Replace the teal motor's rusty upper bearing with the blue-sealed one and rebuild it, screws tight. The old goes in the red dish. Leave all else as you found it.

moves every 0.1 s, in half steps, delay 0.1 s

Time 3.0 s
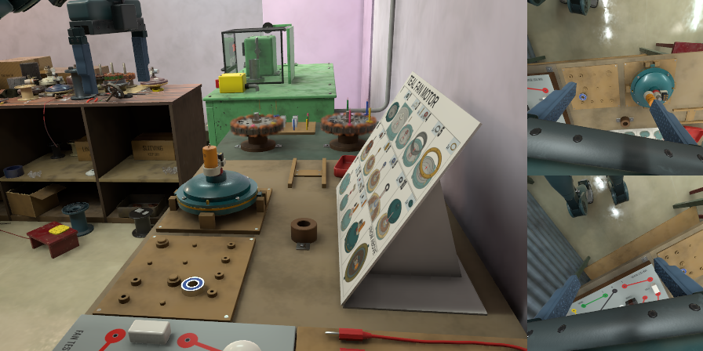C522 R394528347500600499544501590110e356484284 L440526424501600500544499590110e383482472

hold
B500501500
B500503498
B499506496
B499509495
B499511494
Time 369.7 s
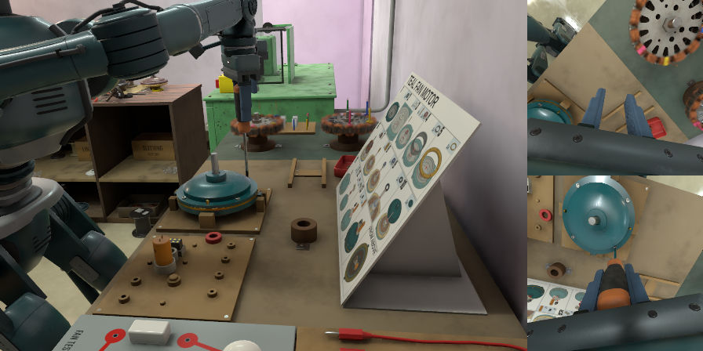C522 R488553464500600499462501593029e455509399 L489551527500600499589500545029e436516577

hold
hold
R500504500500548500500
R500504500500594500500
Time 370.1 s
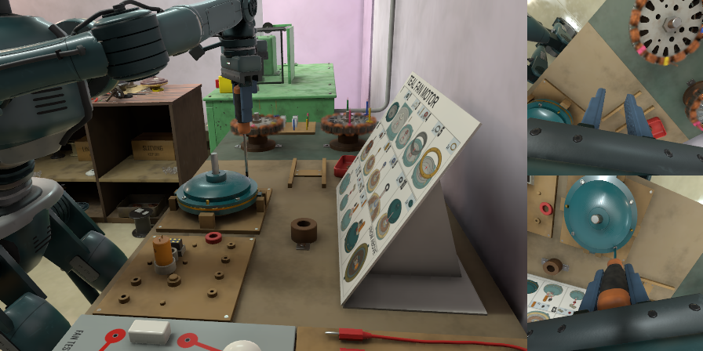C522 R488553464500600499481501598029e455509399 L489551527500600499589500545029e436516577

R500504500500614500500
R500504500500616500500
R500504500500616500500
R500504500500616500500
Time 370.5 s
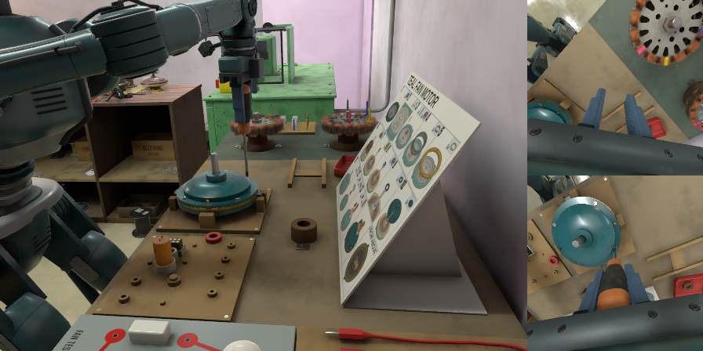C522 R488553464500600499551501586029e455508399 L488551527500600499589500545029e436516577

R500504500500616500500
R500504500500616500500
R500504500500616500500
R501504501500616500500e497486500
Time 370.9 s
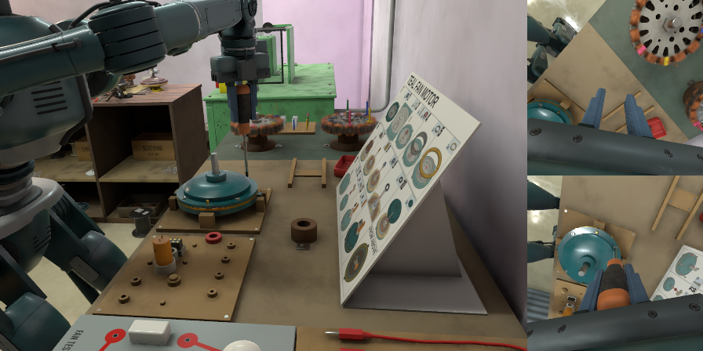C522 R488553464500600499600501509029e455506398 L488551527500600499589500545029e436516577

R501504501500616500500
R500504503499616499500
R500504503499616499500
R500504500500616500500
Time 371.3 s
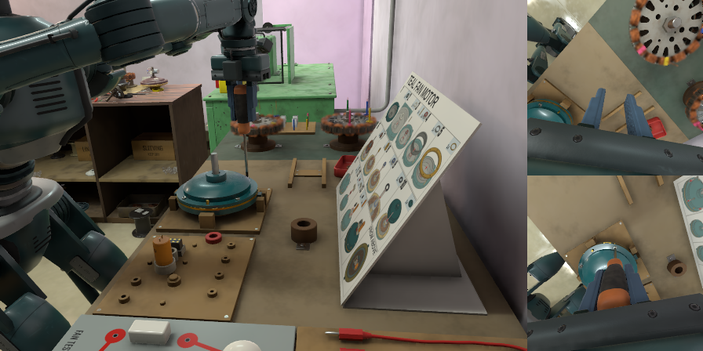C522 R488553464500600499580500440029e454503399 L488551527500600499589500545029e436516577

R500504500500616500500
R501504501500616500500
R501504501499616499500
R501504501499616499500
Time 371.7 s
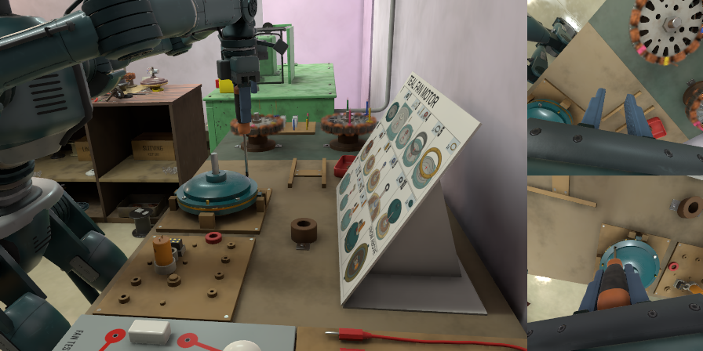C522 R488553464500600499499499400029e453501399 L488551527500600499589500545029e436516577

R500504500499616499500
R500504500500616500500
R500504500500616500500
R500502500500608500500
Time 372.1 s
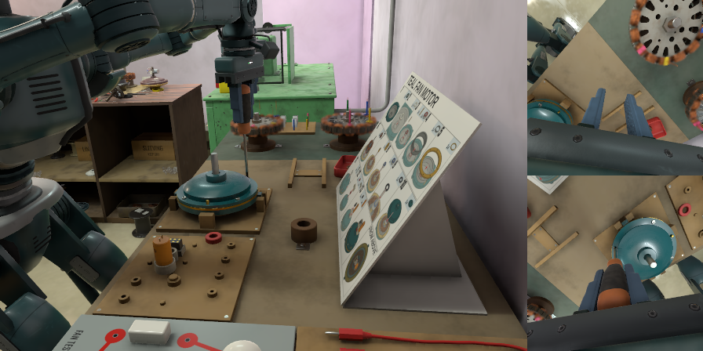C522 R488553464500600499425499433029e453498399 L489551527500600499589500545029e436516577

R501498501
R501494501500502500500
R500492500500446500500
R500496500501408499500
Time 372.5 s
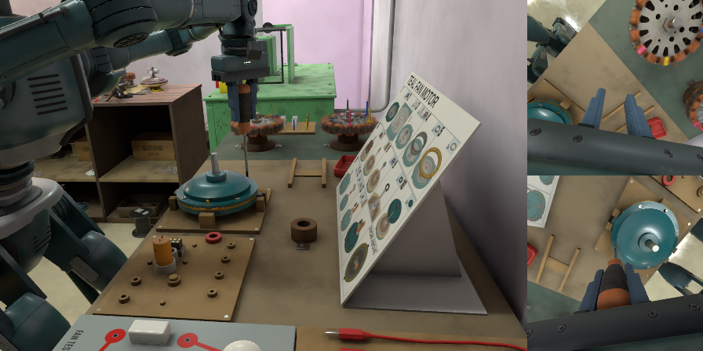C522 R488552464500600499433499426029e452498400 L489551527500600499589500545029e436516577

R500498500501392499500
R500500500500386500500
R500500500500386500500
R500500500500386500500
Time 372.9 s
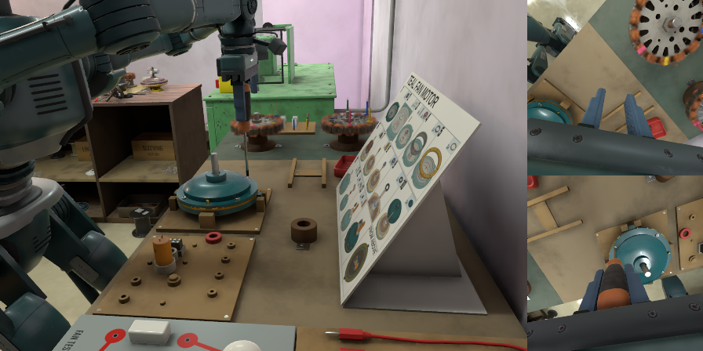C522 R488552464500600499499499400029e453501399 L489551527500600499589500545029e436516577

R500500500500386500500
R500500500500388500500
R500500500501388501500
R500500500501386501500
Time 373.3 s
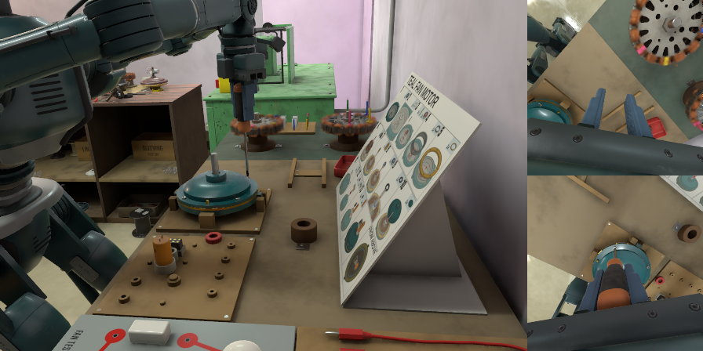C522 R488552464500600499573500432029e454503399 L489551527500600499589500545029e436516577

R500500500501386499500
R500500500501388499500
R499500499500386500500
R500500500500386500500
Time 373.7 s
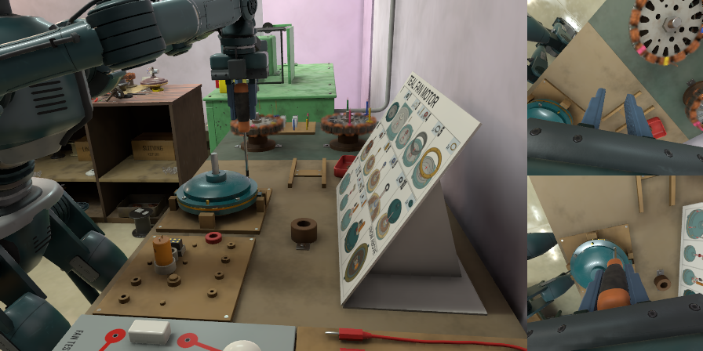C522 R488552464500600499598500520029e454506398 L489551527500600499589500545029e436516577

R500498500500386500500
R500500500500388500500
R500500500500388500500
R500500500500386500500
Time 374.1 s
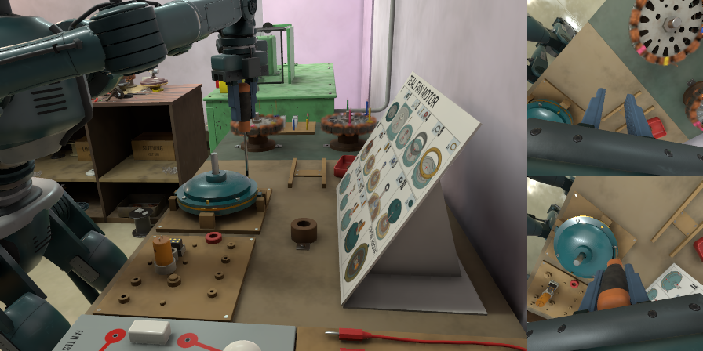C522 R488552464500600499560501580029e455507399 L489551527500600499589500545029e436516577

R500500500500386500500
R500500500500386500500
R500500500500386500500
R500500500500392500500
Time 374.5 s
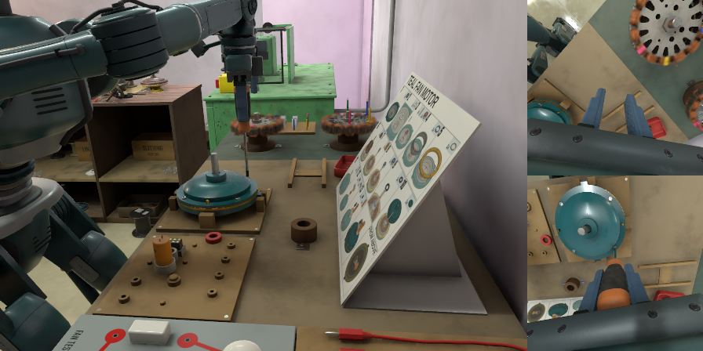C522 R488552464500600499480501598029e455509399 L489551527500600499589500545029e436516577

R500504500500424500500
R500510500500458500500
R500508500500482500500
hold
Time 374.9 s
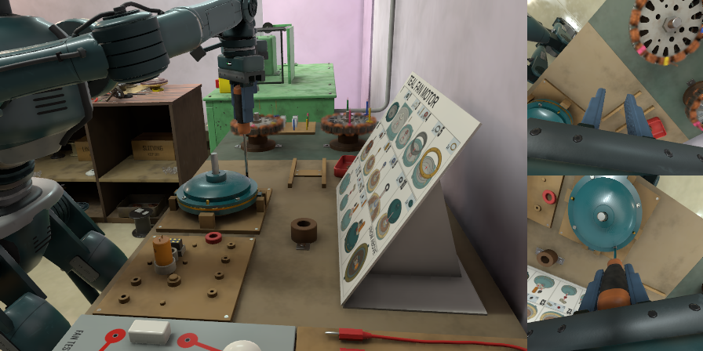C522 R488553464500600499445501583029e455510399 L488551527500600499589500545029e436516577

hold
R500504500500546500500
R500504500500588500500
R500504500500606500500
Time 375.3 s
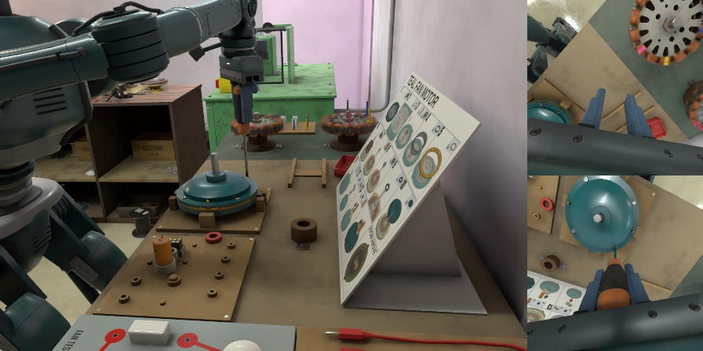C522 R488553464500600499472501596029e455509399 L489551527500600499589500545029e436516577

R500504500500608500500
R501504501500608500500
R501504501500608500500
R500504500500608500500
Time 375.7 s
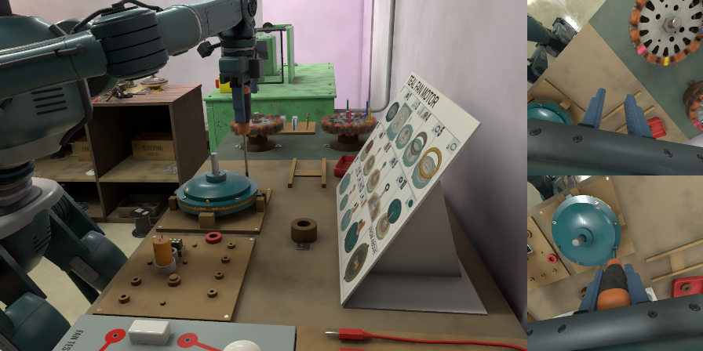C522 R488553464500600499547501588029e455508399 L488551527500600499589500545029e436516577

R500504500500610500500
R500504500500610500500
R500504500500610500500
R500504500500608500500
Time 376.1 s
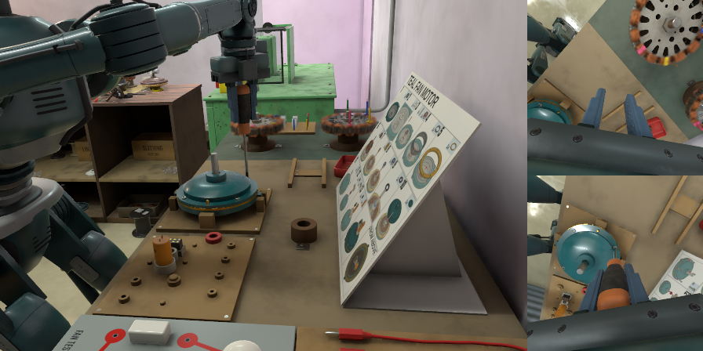C522 R488553464500600499598500519029e455507399 L489551527500600499589500545029e436516577

R501504501500608500500e497488500
R501504501500608500500
R500504500500608500500
R500504500500608500500
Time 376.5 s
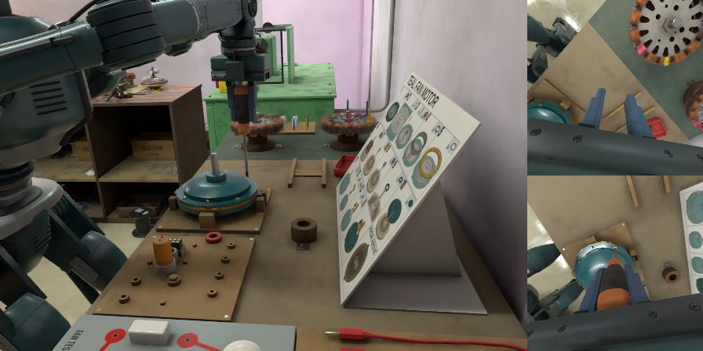C522 R488553464499600499588500453029e454505399 L488551527500600499589500545029e436516577

R500504500500608500500
R500504503499608499500
R500504503499610499500
R501504501500610500500
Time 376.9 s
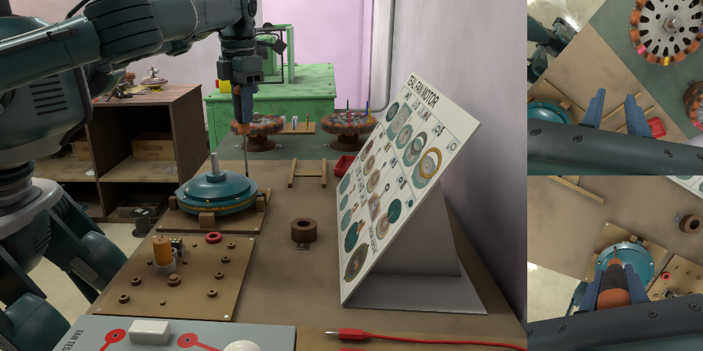C522 R488553464500600499529499404029e454502399 L488551527500600499589500545029e436516577

R500504500501608499500
R500504500501608499500
R501504501500610500500
R501506501500610500500
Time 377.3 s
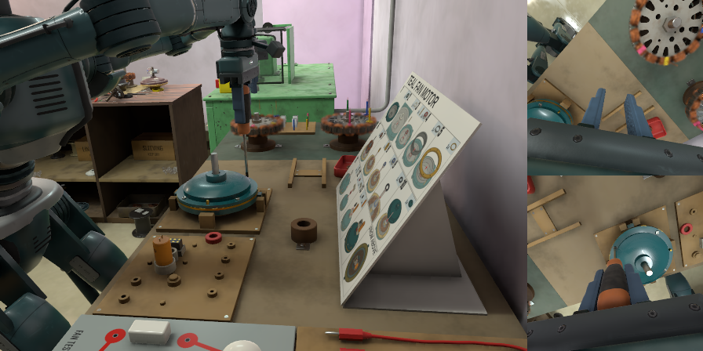C522 R488553464500600499454499411029e453500399 L488551527500600499589500545029e436516577

R501506501500610500500
R500506500500610500500e494480503
R501506501500610500500
R501506501499612499500
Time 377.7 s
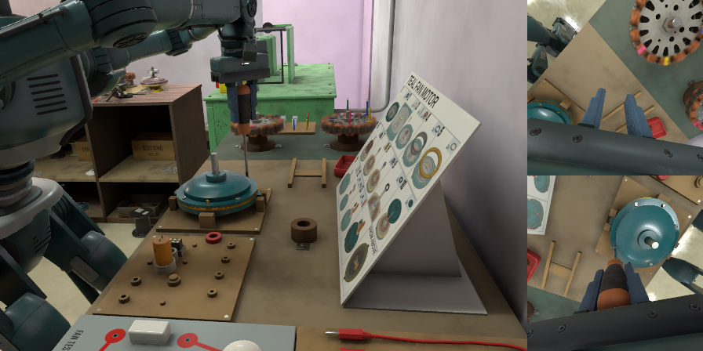C522 R488553464500600499403499477029e452496400 L488551527500600499589500545029e436516577

R500506500500606500500
R500506500501570499500
R500506500500532500500
hold
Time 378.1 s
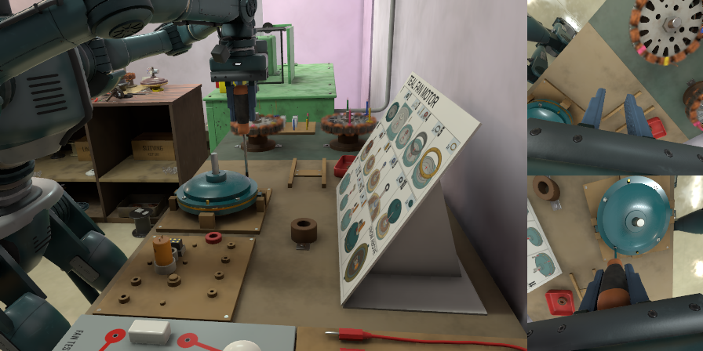C522 R488553464500600499401500514029e451494401 L488551527500600499589500545029e436516577

hold
R501500499500496500500
R501494499500476500500
R501492499501438501500
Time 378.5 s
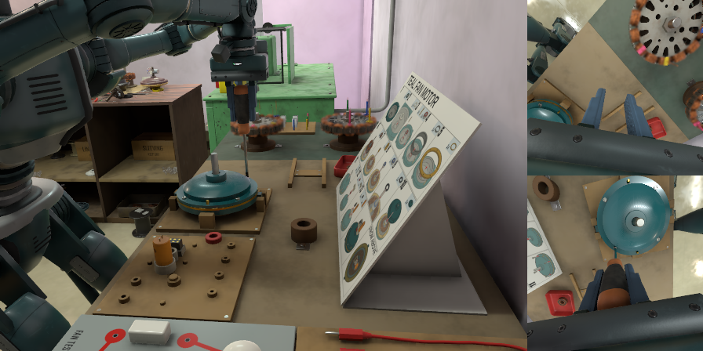C522 R488553464500600499400500507029e451494400 L489551527500600499589500545029e436516577

R500496500500406500500
R500500500501390499500
R500500500500388500500
R500498500500388500500
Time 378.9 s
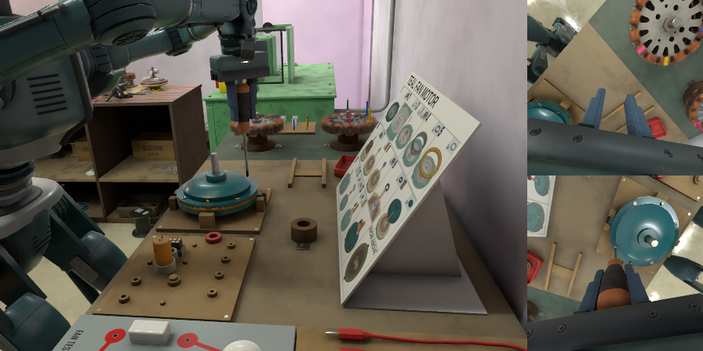C522 R488552464500600499422499437029e452497399 L489551527500600499589500545029e436516577

R501498501500386500500
R500500500501386501500
R500500500501386501500
R500500500500386500500
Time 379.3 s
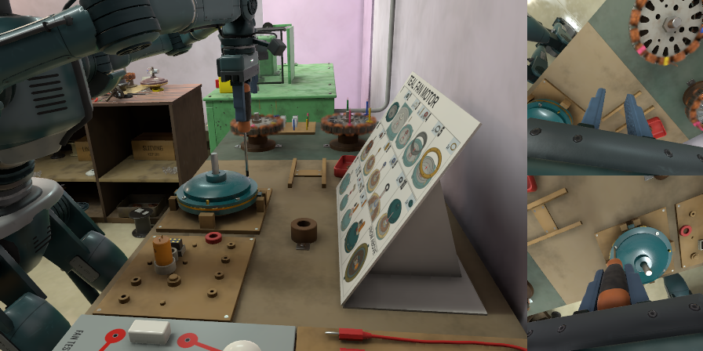C522 R488552464499600499495499400029e453501399 L489551527500600499589500545029e436516577

R500500500501386499500
R500500500501386499500
R500500500500386500500
R500500500500388500500
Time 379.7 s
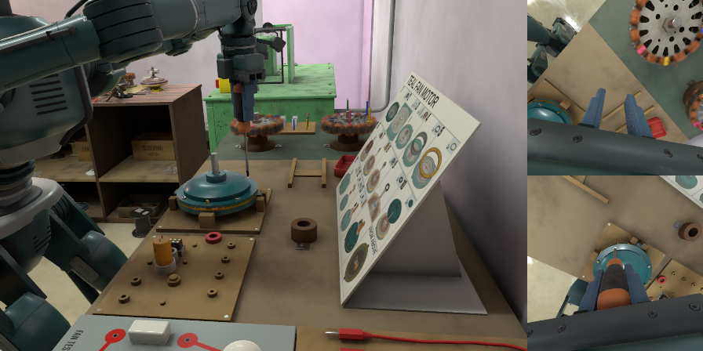C522 R488552464500600499571500430029e454503399 L489551527500600499589500545029e436516577

R500500500500388500500
R500500500500386500500
R500500500500386500500
R500500500500388500500
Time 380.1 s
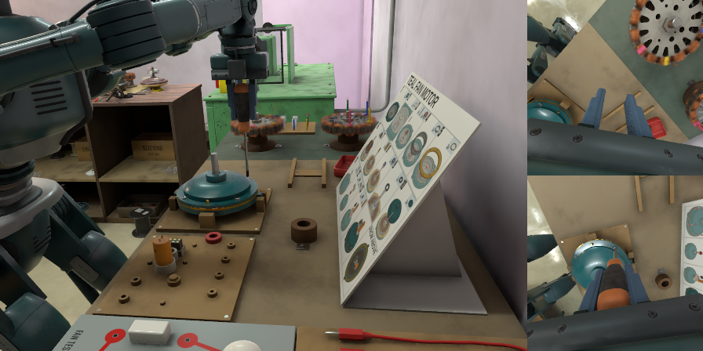C522 R488552464500600499599500516029e454505399 L489551527500600499589500545029e436516577

R499500499501386501500
R500500500501386501500
R500500500500388500500
R499500501500386500500
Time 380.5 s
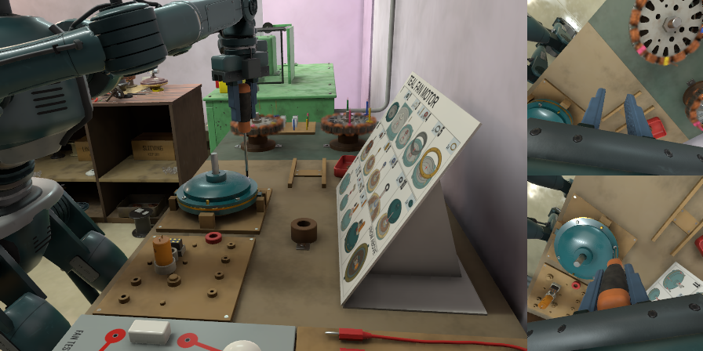C522 R488553464499600499563501577029e455507399 L489551527500600499589500545029e436516577

R499500501500392500500
R500504500500424500500
R501510499500458500500
R500508500500482500500
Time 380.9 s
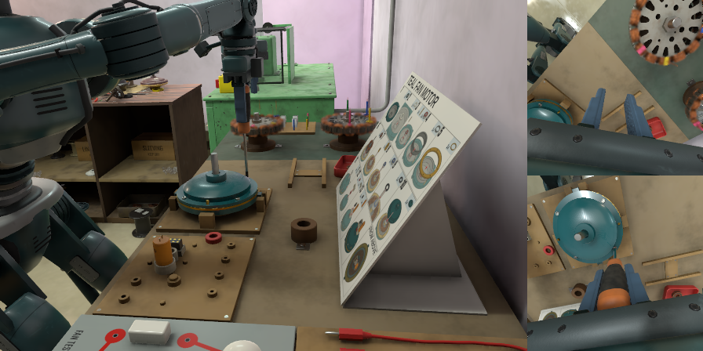C522 R488553464500600499509501600029e455509399 L488551527500600499589500545029e436516577

hold
hold
R500506500500544500500
R500506500500590500500
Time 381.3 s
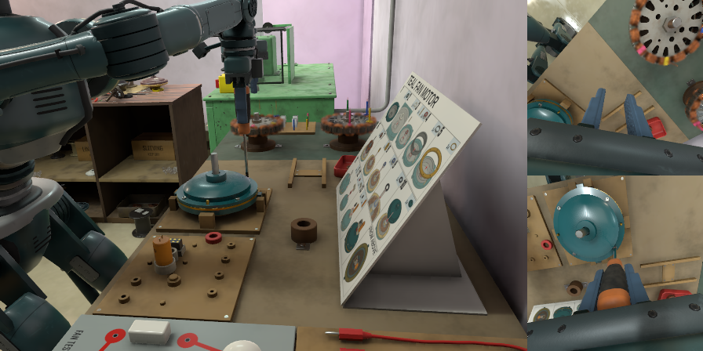C522 R488553464500600499518501598029e455509399 L488551527500600499589500545029e436516577

R501506499500612500500
R501506499500612500500
R501506499500588500500
R501506499500562500500
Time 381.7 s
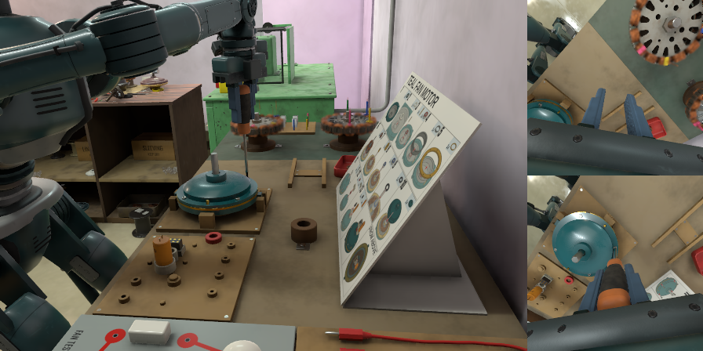C522 R488553464500600499578501562029e455507399 L488551527500600499589500545029e436516577

R500500500500494500500
hold
hold
hold
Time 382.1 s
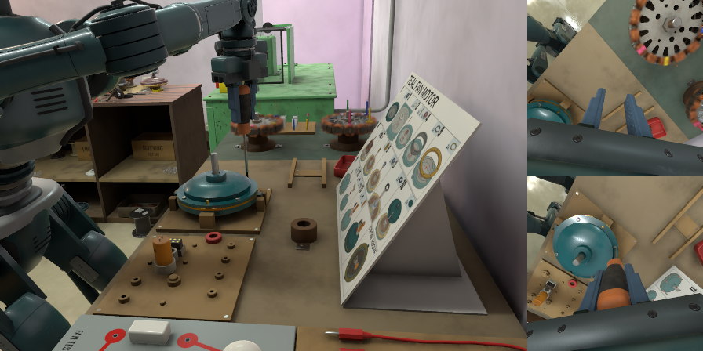C522 R488553464500600499574501568029e455508399 L489551527500600499589500545029e436516577

hold
R501492501 L501502482487504496494
R503484500500496503500 L500502462474508495500
R501484499501466501500 L502502452467510494500
R500492500500438500500 L501502449466510492500
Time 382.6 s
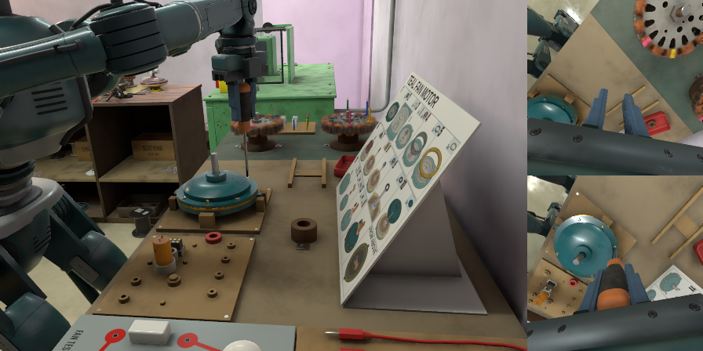C522 R488551464499600499567501575029e455507399 L489551521503599484591504541023e434518578

R500494500500438500500 L501500449466510492500
R500494500500450500500 L500500450466510492500
R500496500500456500500 L500500450466512492500
R500498500500456500500 L500500450466512492500
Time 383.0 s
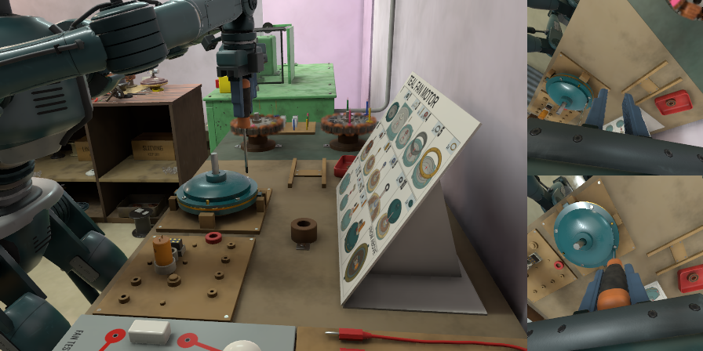C522 R488550464499600499532501595029e455507400 L489551510506591460595507532023e431520580

R500498500500442500500 L500500450464510491500
R501494499501432501500 L500500450464510491500
R500478497500452500500 L499498452466512492500
R500466494501480499500 L499496452466512492500
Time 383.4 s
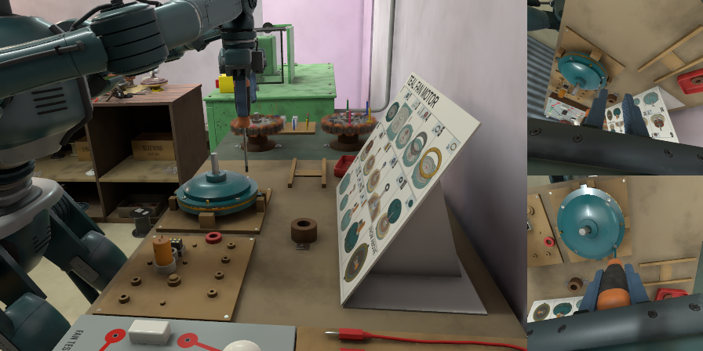C522 R489548464499600499492501600029e455507400 L489551500507578438597508522023e429522581

R500470492508492497500 L499496452466510492500
R500482489517490497500 L499496452466510492500
R501490487524484495500 L499496452466510492500
R501494487527482495500 L499496452466510492500e504510498
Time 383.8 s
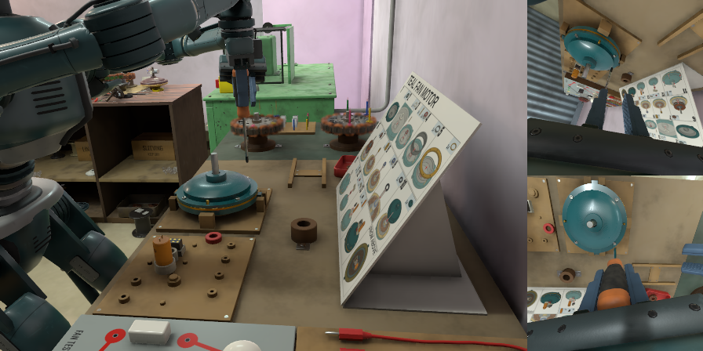C522 R488543462502600510483491598029e454506392 L489550489506559420599507512023e429525581

R500500486528482494500 L497496453466510492500e511508494
R500502483528480494500 L499494455466510492500e514514491
R498500482528480494500 L499494455466512492500
R498500482528480494500 L497496456466510492500
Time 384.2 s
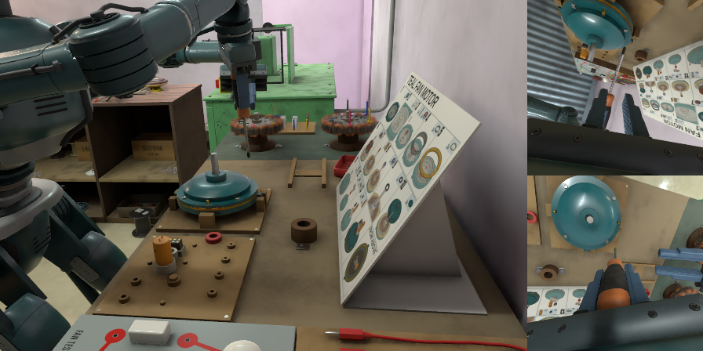C522 R488543459503596528470474592029e453513378 L489549481503540408600503505023e432528579

R499502480528480494500 L499502455476506494500
R499500480528480494500 L497506451487504496500
R498500482528482494500 L497510445
R498500484525484494500 L499512446
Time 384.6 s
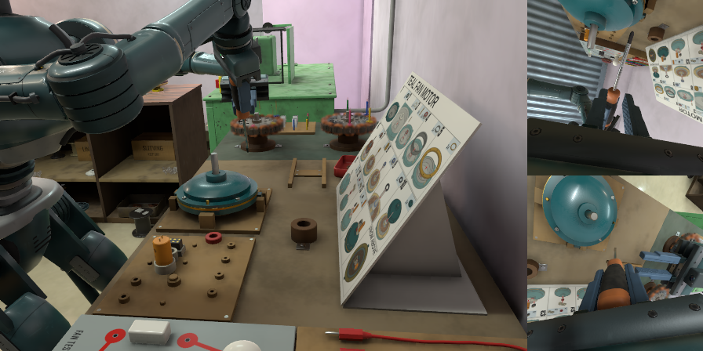C522 R488544455502588548455458579029e450522367 L489550470500526403600500499023e437533575

R498500490517490497500 L499514452
R498500496506496500500 L499512460
L498508476
hold
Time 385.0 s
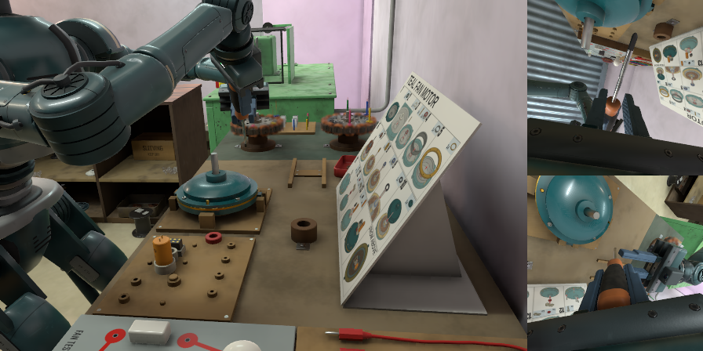C522 R487544453501583556450451571029e449525364 L488552460499526403600500499023e442535571

hold
L501498501500500500476
hold
L500500500
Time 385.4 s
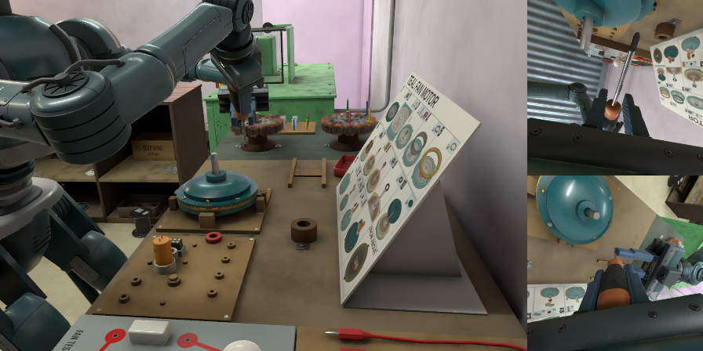C522 R487544453501583556450452572029e449525364 L489552460499526403600500499011e442535571

hold
hold
hold
hold
hold
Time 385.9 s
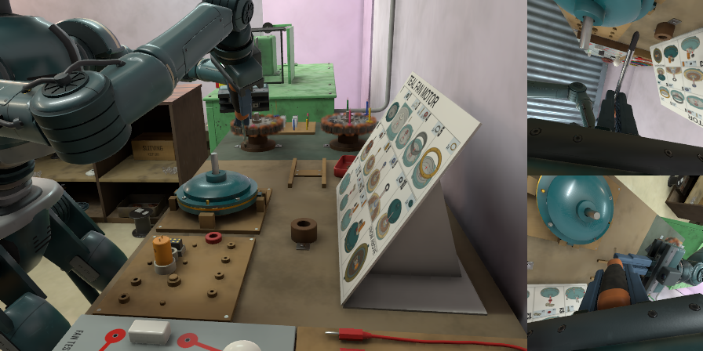C522 R487544453501583556450452572029e449525364 L488552460499526403600500499004e442535571

R500498500500500500517
hold
hold
hold
hold
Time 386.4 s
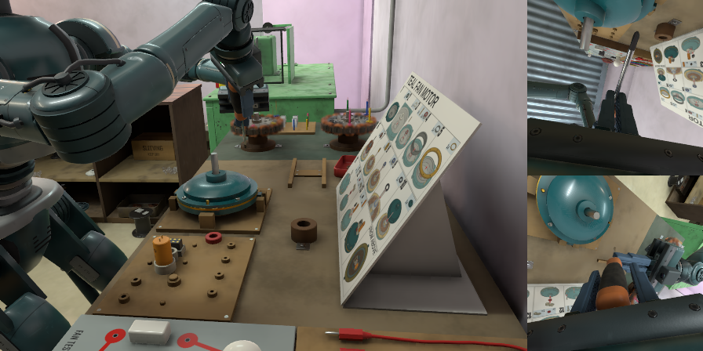C522 R487544453501583556450452572046e449525364 L488553460499526403600500499004e442535571

R500502500
R501492493
R499472480
R499448463
R499428449
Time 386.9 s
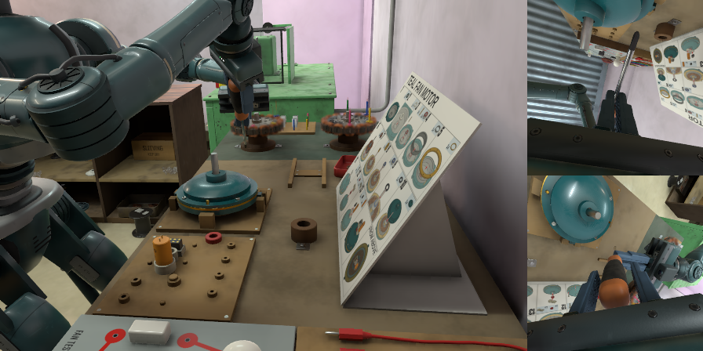C522 R487536448501583556450452572046e448523362 L488552460499526403600500499004e442535571

R497428445500500500496
R496442446
R493476452494506503500 L500494511e494492506
R489518459483518506500 L502486530e483488515
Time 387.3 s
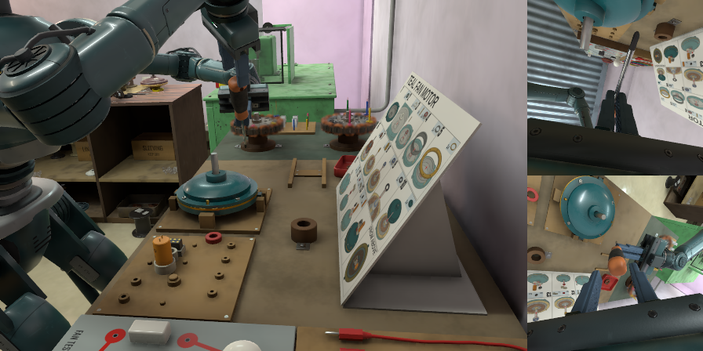C522 R487526438501583555451452573042e445517357 L488552461499526403600500499004e442535572

R484554468478524509500 L504476554e471480525
R481574471476526508500 L505468576
R479584469476526508500 L505460590
R478584471476526508500 L505458593497500500500
